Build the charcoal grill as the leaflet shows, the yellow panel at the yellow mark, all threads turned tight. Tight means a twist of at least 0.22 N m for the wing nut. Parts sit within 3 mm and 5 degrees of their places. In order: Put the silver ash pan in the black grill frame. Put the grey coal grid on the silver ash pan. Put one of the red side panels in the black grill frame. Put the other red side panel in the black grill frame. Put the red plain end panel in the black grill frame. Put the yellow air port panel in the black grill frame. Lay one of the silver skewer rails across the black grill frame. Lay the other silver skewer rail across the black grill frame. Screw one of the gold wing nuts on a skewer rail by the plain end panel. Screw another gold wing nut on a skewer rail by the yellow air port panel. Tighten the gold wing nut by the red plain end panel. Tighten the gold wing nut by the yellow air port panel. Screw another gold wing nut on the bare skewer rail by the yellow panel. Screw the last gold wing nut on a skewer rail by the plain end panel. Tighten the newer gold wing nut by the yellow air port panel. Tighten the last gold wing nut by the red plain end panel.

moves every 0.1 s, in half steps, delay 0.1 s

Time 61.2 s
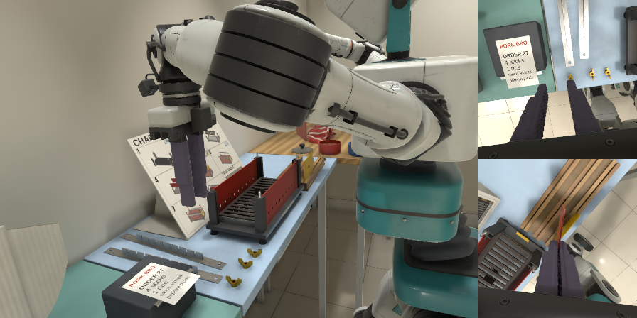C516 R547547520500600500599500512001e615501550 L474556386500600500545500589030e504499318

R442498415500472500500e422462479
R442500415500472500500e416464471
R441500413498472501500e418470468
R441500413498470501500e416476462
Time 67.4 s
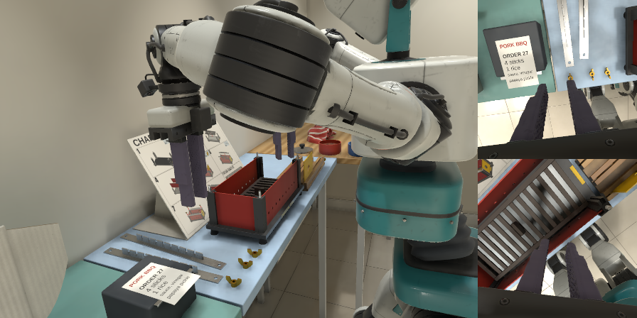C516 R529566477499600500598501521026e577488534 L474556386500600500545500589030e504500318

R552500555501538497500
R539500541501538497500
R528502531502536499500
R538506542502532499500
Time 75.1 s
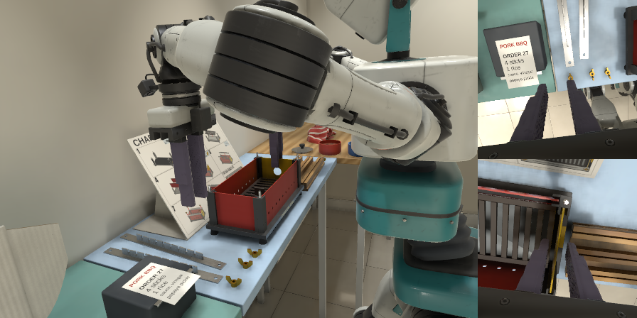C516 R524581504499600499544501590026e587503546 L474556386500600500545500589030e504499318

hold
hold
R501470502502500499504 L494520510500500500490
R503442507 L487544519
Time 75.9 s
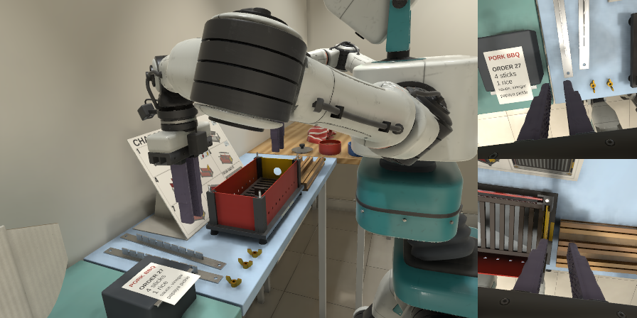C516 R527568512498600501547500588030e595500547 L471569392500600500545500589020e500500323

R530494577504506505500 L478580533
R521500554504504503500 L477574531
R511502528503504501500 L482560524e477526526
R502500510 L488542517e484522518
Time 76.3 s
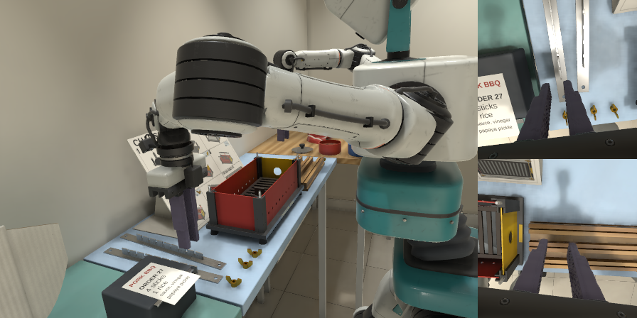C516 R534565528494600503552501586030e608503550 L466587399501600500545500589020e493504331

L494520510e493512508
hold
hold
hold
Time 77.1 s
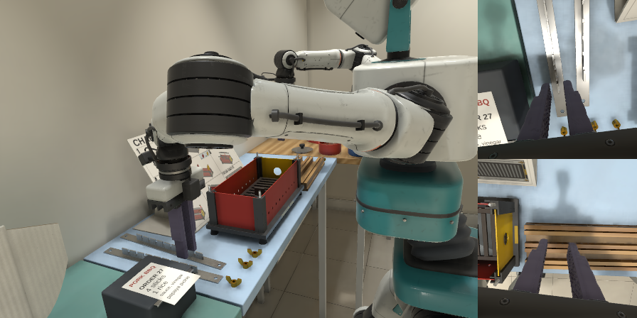C516 R534565529494600504553500585030e609503550 L463593402500600500545500589020e491507334

L436518533
L433522532
L439528531e480516556
L454532524501498502500e485514547
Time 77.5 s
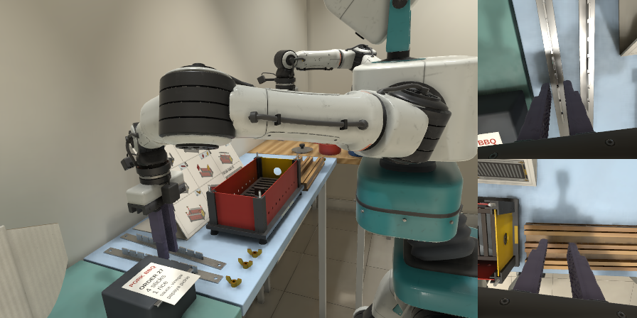C516 R534565529494600504553500585030e609503550 L450597408501600500545500589020e486510345

L475534512
L492526502
hold
hold
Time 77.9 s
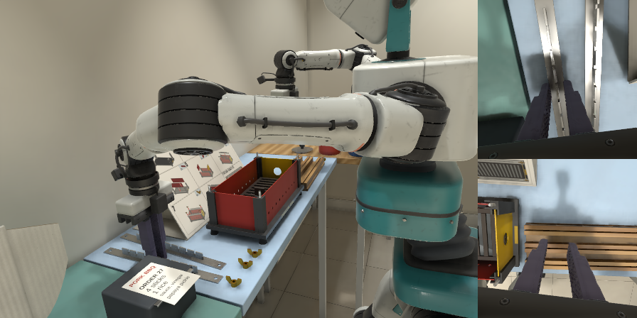C516 R534565529494600504553500585030e609503550 L444603412500600500544500590020e483513352

L500500500
hold
L500500500500500500480
hold
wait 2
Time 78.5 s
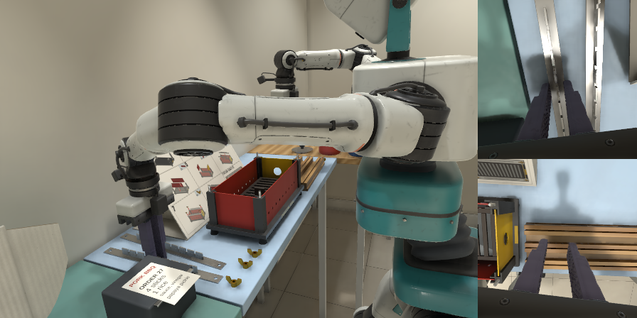C516 R534565529494600504553500585030e609503550 L444604411500600500544500590020e483513352

hold
hold
hold
hold
L500476500500504500500
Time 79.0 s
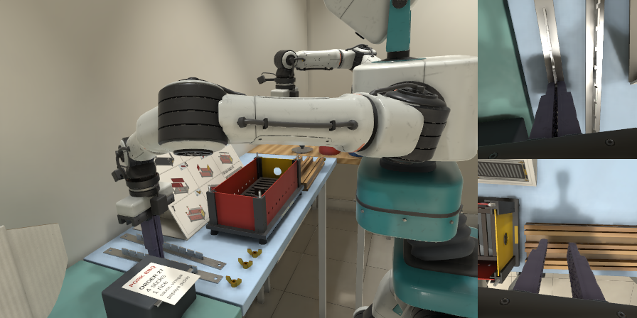C516 R534565529494600504553500585030e609503550 L444604411500600500544500590002e483513352

L502448499500508500500
L513422494500516500500
L525414488500526500500e516458473
L542426480500532500500
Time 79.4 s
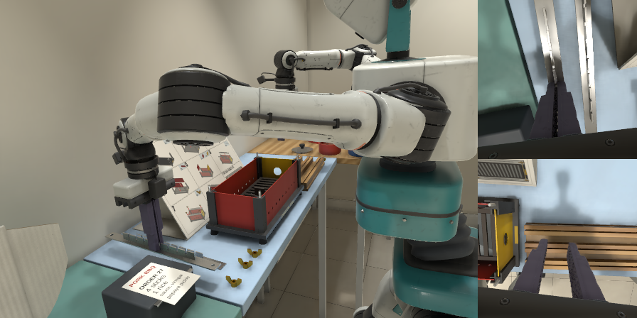C516 R534565529494600504553500585030e609503550 L445591411500600500553500585002e485509349

L557444471497534499500
L571448464499534498500
L579444461499534498500
L582442463499534498500
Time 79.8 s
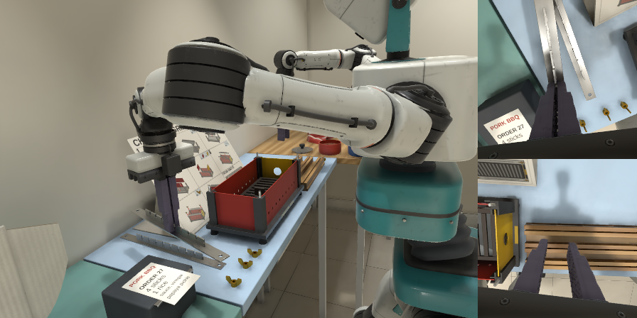C516 R534565529494600504553500585030e609503550 L459578404499600500573500568002e490503338

L583442474499534498500e530486455
L577452499499534498500e518480483
L570464527499536498500e502478510
L553478546499536498500e489478534
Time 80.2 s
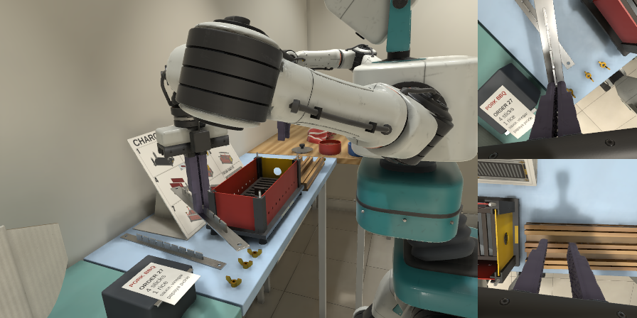C516 R534565529494600504553500585030e609503550 L476567401499600500589500546002e496500328

L538488557499536498500e483478548
L533494575499536498500e476478567
L532498591500534500500e475478583
L534500599502534499500e477480593
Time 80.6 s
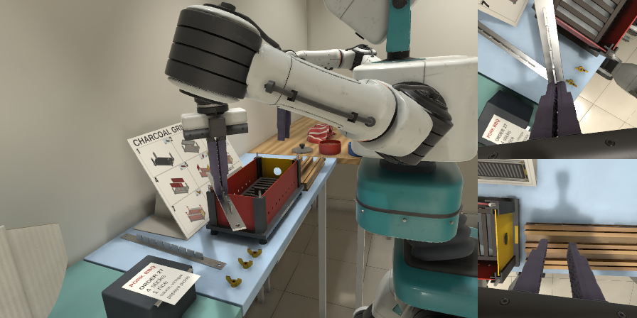C516 R534565529494600504553500585030e609503550 L485564416500600499598500520002e493495339

L533500602502536499500e484484596
L533500602503536501500e490488600
L534498601503534501500e494494600
L534498601502534499500e501498601
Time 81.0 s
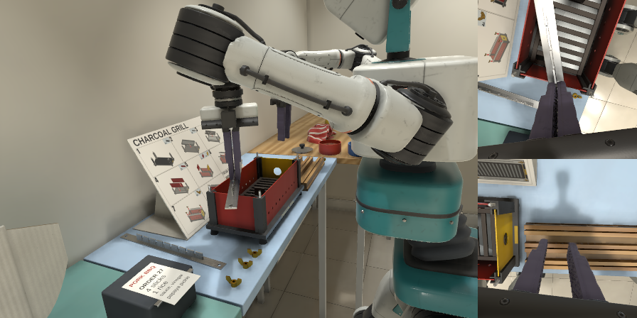C516 R534565529494600504553500585030e609503550 L493564438500600499600500492002e489491361

L533500602502534499500e508502600
L533500602503534501500e514506600
R500500500 L533498597503534501500e518508595
L526498578503528501500e519510577
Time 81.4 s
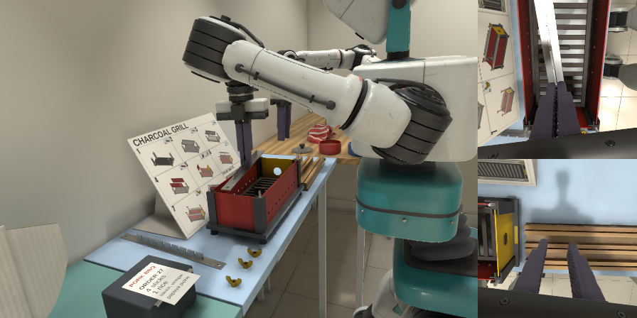C516 R534565529494600504553500585030e609503550 L500564461500600499594500466002e490492384

L518500556500518500500e517510554
L507500528500508500500e510504526
L502498508503502501500
hold
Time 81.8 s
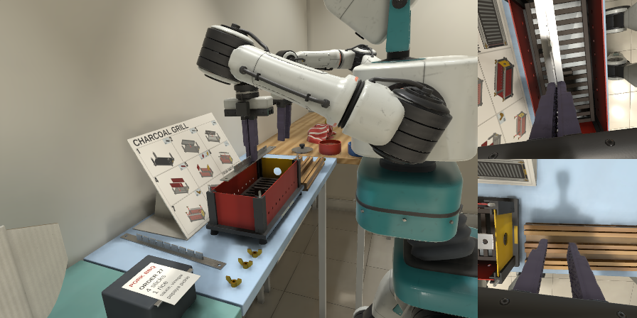C516 R534565529494600504553500585030e609503550 L503564471500600499589500455002e494494397

hold
hold
L478500510
L458500520
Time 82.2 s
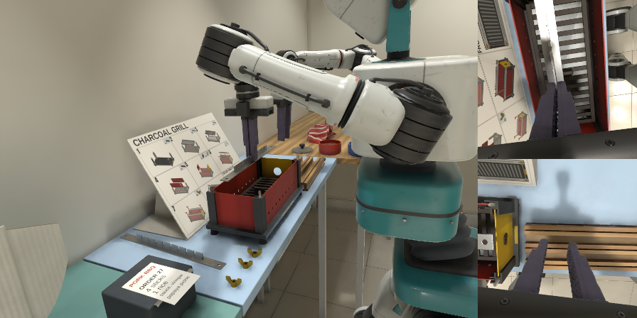C516 R534565529494600504553500585030e609503550 L503564471500600500589500455002e494493397

L450502526
L452504525
L470514516
L486522507
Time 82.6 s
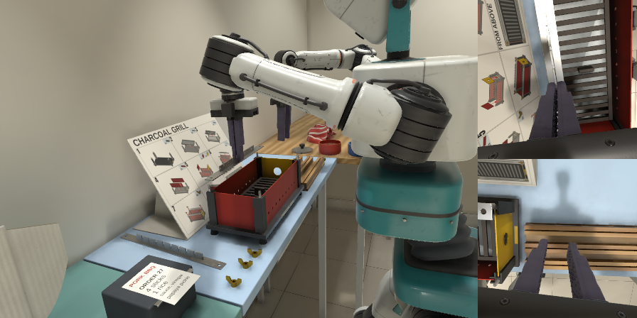C516 R534565529494600504553500585030e609503550 L493565477500600500589500455002e494497401

L495514503
L500504500
hold
hold
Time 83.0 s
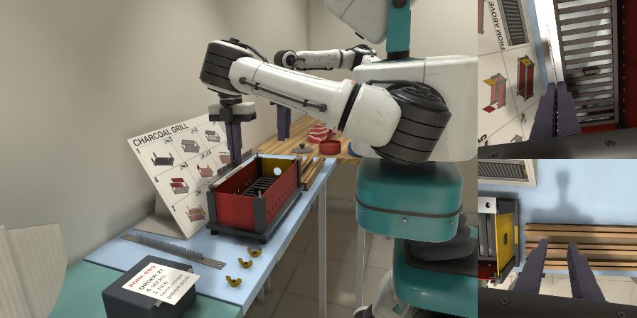C516 R534565529494600504553500585030e609503550 L492568477500600500589500455002e494499402

hold
L500500500
L500502500
L500506500
L500510500e501498502
L500512500
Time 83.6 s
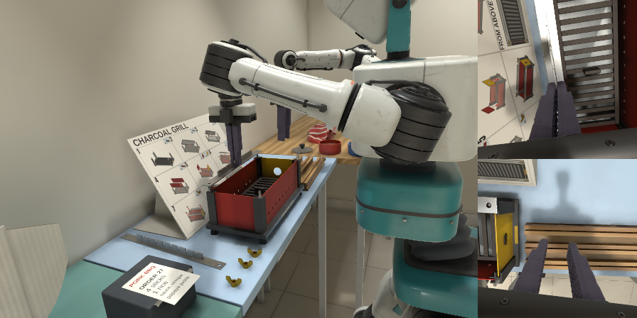C516 R534565529494600504553500585030e609503550 L492569477500600500590500455002e494500402

L502512499
L500516500
L500514500
L500508500
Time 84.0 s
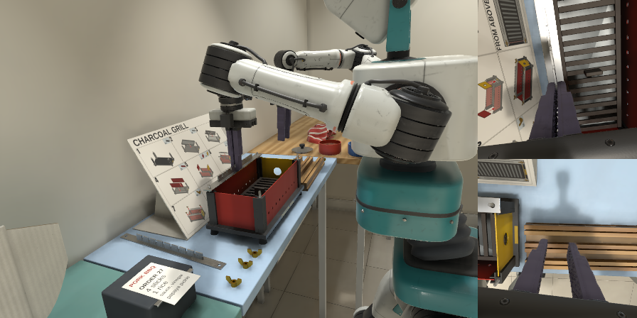C516 R534565529494600504553500585030e609503550 L492573477500600500589500455002e493500402

hold
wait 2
L500500500500500500517
hold
hold
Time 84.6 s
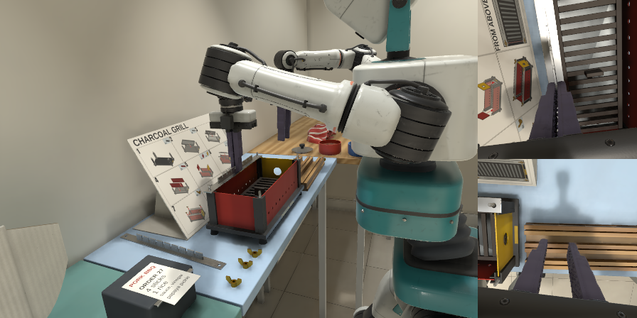C516 R534565529494600504553500585030e609503550 L492573477500600500589500455003e493501402

hold
hold
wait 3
L499474498
L498452492500496500500
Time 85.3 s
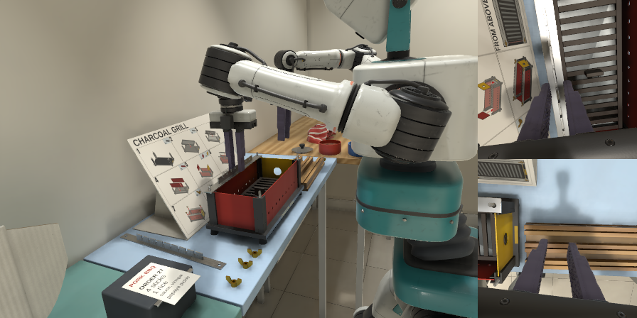C516 R534565529494600504553500585030e609503550 L492573477500600500589500455019e493501402

L495458465502482499500
L490476436501466497500e482474433
L485490416501456497500e479476413
L485496408504450498500e480480401
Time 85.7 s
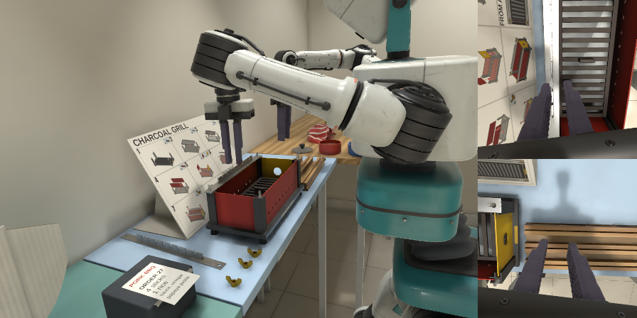C516 R534565529494600504553500585030e609503550 L490565467500600501596500472019e491496394

L483500404504448498500e484486397
L480504406502448499500e492490400
L476514407502444499500e498496406
L472522412503442501500
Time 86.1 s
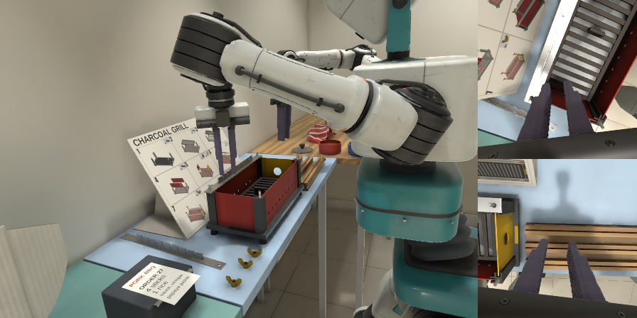C516 R534565529494600504553500585030e609503550 L486566446499600505599500512019e488492371

L466536419503444501500
L461548426503446501500
L456558435501448502500
L453564443501450502500e502524457
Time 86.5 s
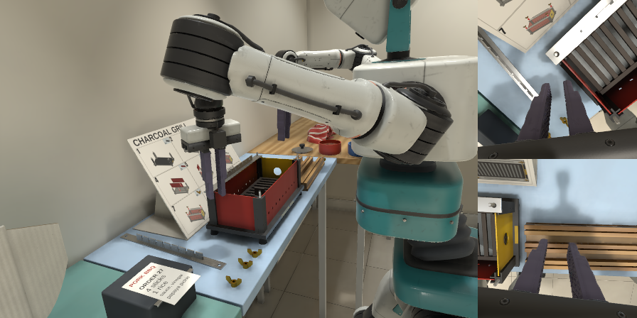C516 R534565529494600504553500585030e609503550 L478574428496600507585500553019e488496352

L453566447501450502500e503522463
L455564451502452504500e502526466
L463552460502462504500e501522475
L476536472501474502500
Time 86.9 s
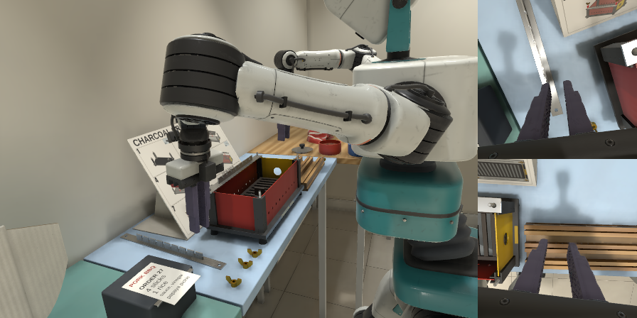C516 R534565529494600504553500585030e609503550 L468589417492600506560500580019e489502343

L487516486500486500500
L496504495
hold
hold
L481506511
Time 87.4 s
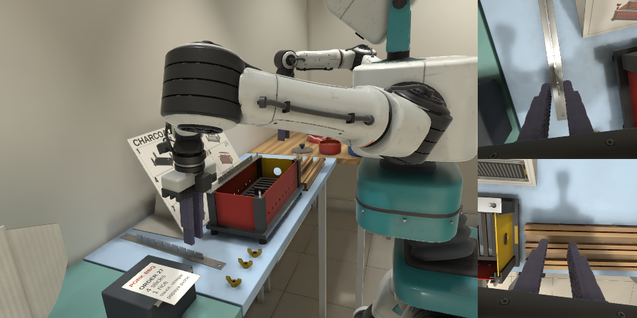C516 R534565529494600504553500585030e609503550 L466592414492600505552500585019e489504341

L459512526
L444518535
L437520539501498502500
L439526535e484514554
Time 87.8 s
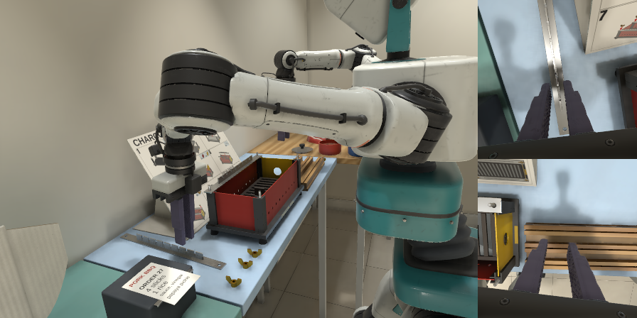C516 R534565529494600504553500585030e609503550 L458595419492600505552500585019e486506347

L448530531
L466532521
L485530509
L495518503
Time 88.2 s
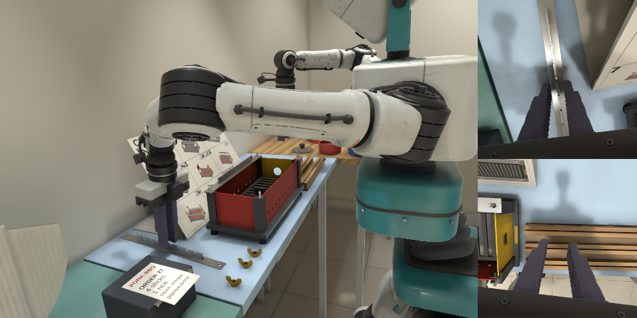C516 R534565529494600504553500585030e609503550 L447601425492600505552500586019e483510358

hold
L500500500
hold
L499500498500500500480
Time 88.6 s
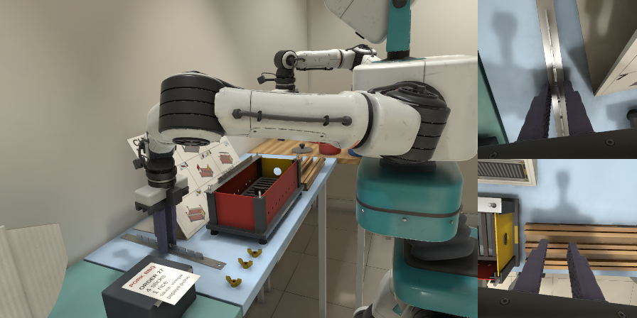C516 R534565529494600504553500585030e609503550 L446603426491599505552500586019e483511358

hold
L500500500
hold
hold
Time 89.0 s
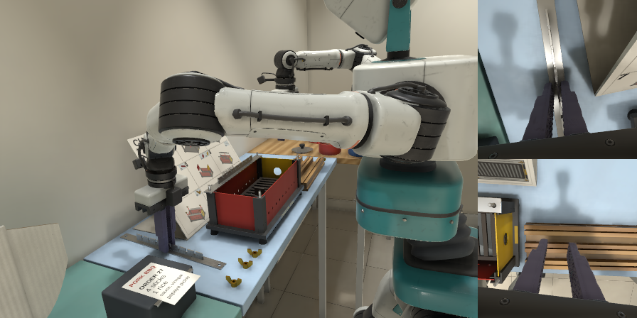C516 R534565529494600504553500585030e609503550 L446603426491599505552500586002e483511358

hold
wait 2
L500472500500494500500
L500442500500484500500
L501412502500470500500e511454499
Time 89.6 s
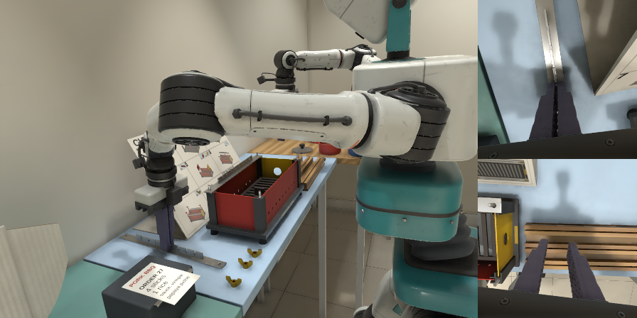C516 R534565529494600504553500585030e609503550 L446601426491599505550500587002e483510358

L505398502500458500500e514446502
L517394508500452500500e516446506
L532400516500452500500e517446512
L550412527500458500500e517448521
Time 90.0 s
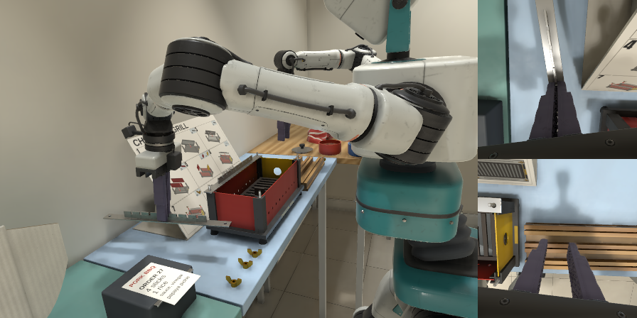C516 R534565529494600504553500585030e609504550 L448580426490599503522500597002e486500358

L565428535500460500500e517454527
L575454542499452498500e517460536
L581478550499446498500e516464548
L587492554500446500500e517468554
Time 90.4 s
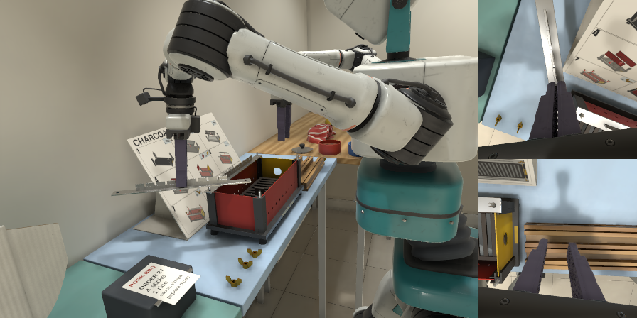C516 R534565529494600504553500585030e609504550 L461565434489599498487500599002e490489363

L590498555500450500500e518472556
L593500556502452499500e521476559
L593500556502452499500e525476563
L593498556502452499500e529478566
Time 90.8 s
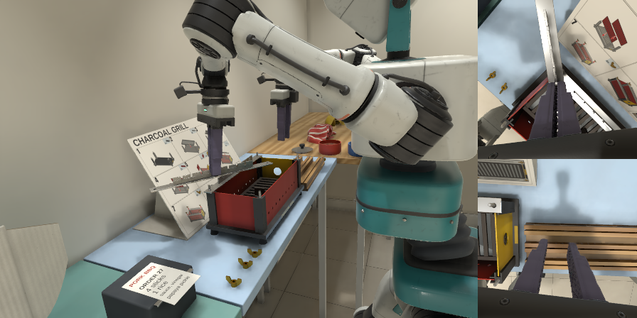C516 R534565529494600504553500585030e609503550 L481564446491599494450500587002e494482377

L591498557502452499500e534480568
L591500557500452500500e539482568
L587500554500454500500e541486567
L571498544502462499500
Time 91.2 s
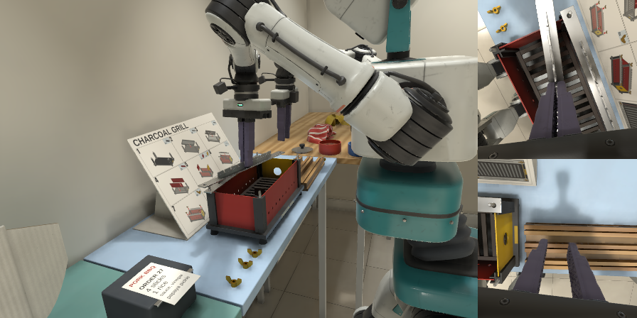C516 R534565529494600504553500585030e609503550 L502564459493599491422500563002e502478392

L552498531502474499500
L527500516502486499500
hold
hold
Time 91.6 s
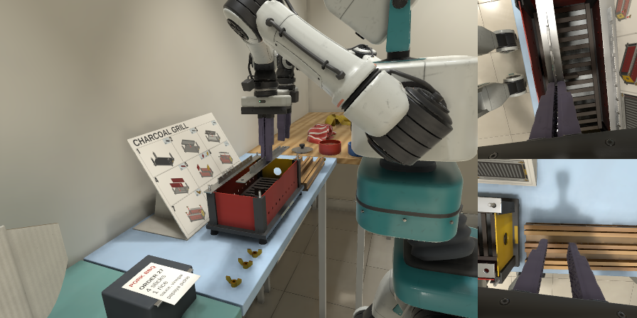C516 R534565529494600504553500585030e609503550 L514564466495599491411500545002e508476401

hold
L500498500
hold
L502498499
L516500492
L532502483
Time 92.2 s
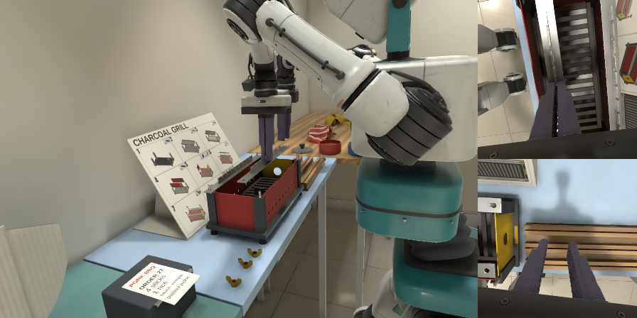C516 R534565529494600504553500585030e609503550 L514564466495599491411500545002e507476400

L541502479
L539506479
L525514488
L509518496
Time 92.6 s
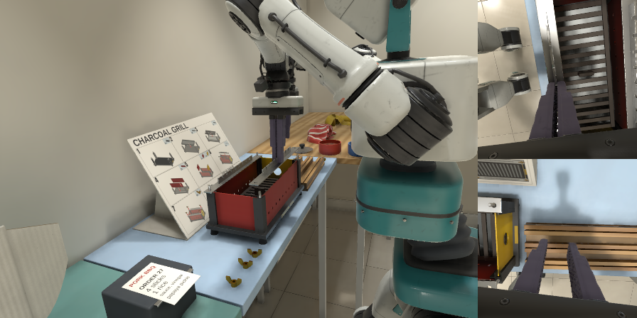C516 R534565529494600504553500585030e609503550 L522565462495599491411500545002e509474399

L502512499
L500504500
hold
hold
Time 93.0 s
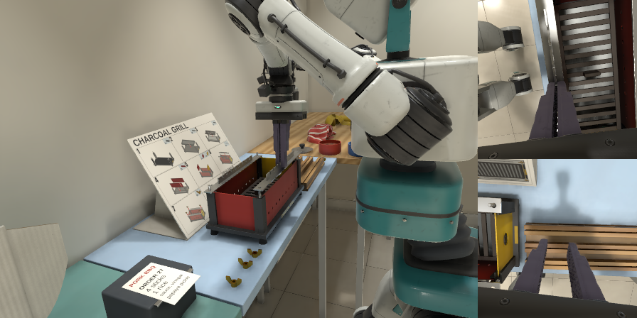C516 R534565529494600504553500585030e609503550 L523568461495599491411500545002e508474399

L500502500
L499504498
L499506498e504498505
L500508500
L501512502
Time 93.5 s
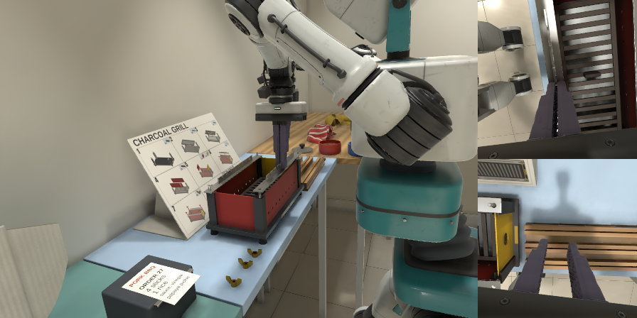C516 R534565529494600504553500585030e609503550 L523569461495599491411500545002e509474400

L500514500
L500514500
L500514500
L500508500
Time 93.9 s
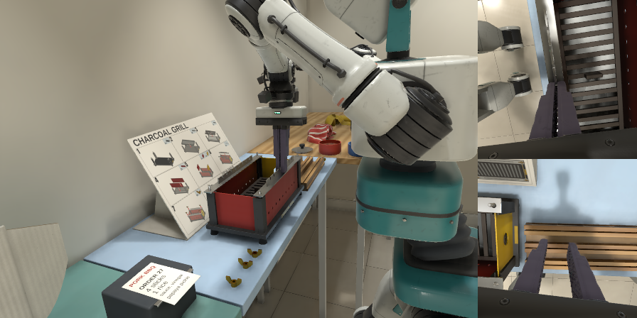C516 R534565529494600504553500585030e609503550 L523572461496599491411500545002e508475401

hold
hold
L500500500500500500517
hold
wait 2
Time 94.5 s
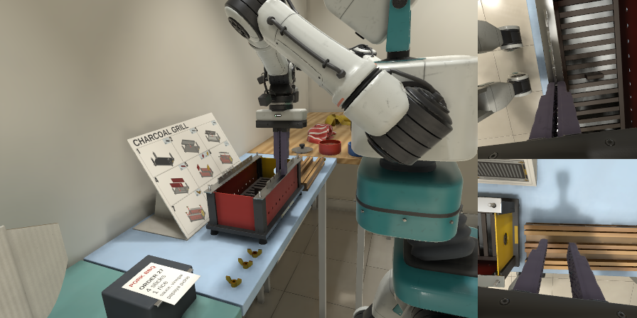C516 R534565529494600504553500585030e609503550 L523573461495599491411500545002e508476401

hold
hold
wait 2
R500488500 L500476500
R500478500 L500456500500502500500
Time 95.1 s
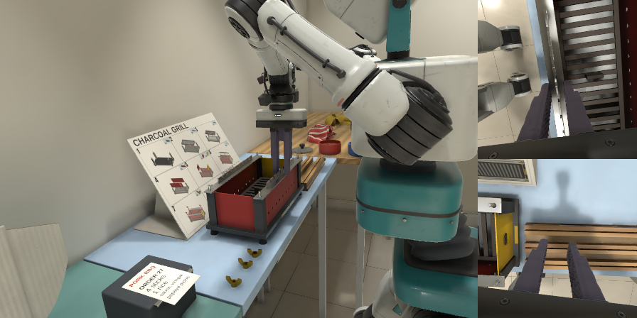C516 R534565529494600504553500585030e609503550 L523572461495599491411500545019e508476401

R500476500 L500458500500512500500
R500482500 L500472500499522498500
R500490500 L500478500498526496500
L500484500496528497500
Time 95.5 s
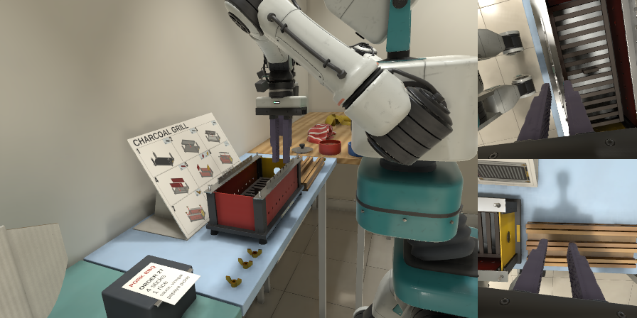C516 R534560529494600504553500585030e609502550 L523564461495599491416501555019e508474398

L500486500498530496500
L500486500498528496500e498500496
L500488500499522498500
L500494500498516501500
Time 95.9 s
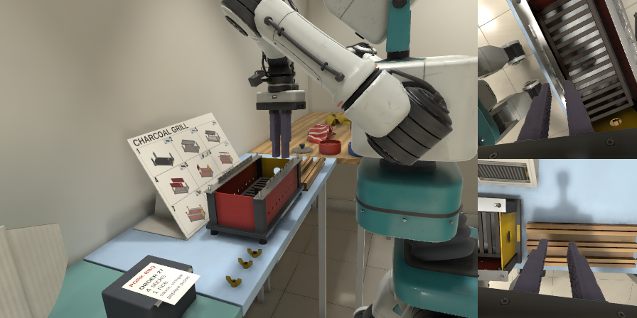C516 R534560529494600504553500585030e609502550 L523561461496599491430504571019e507475397

L500498500
L500500500500502500500
L500500500
hold
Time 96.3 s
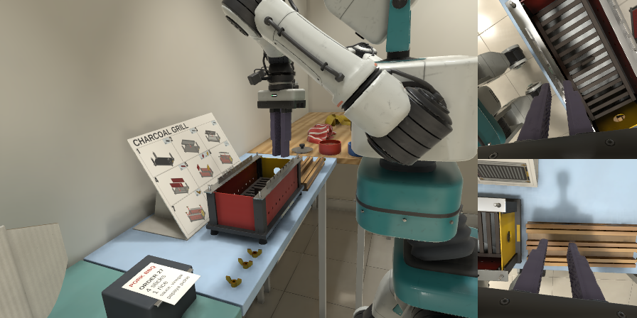C516 R534560529494600504553500585030e609502550 L523560461495599490434504575019e507475397

hold
B500500495
B500500481
R501500502 B500500464
B500500455
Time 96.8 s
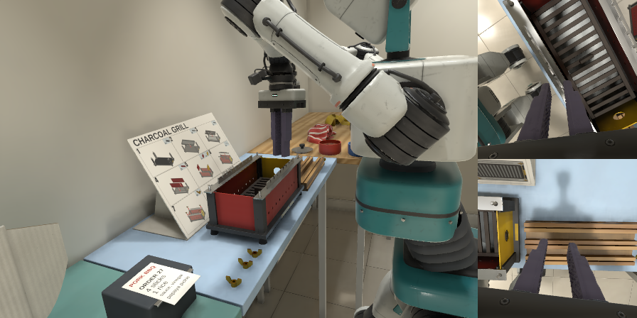C516 R536560530494600504555500584030e612502550 L524560463495599491436504576019e507475400

R503500501 L501500502 B500500458
B500500472
hold
R497500499
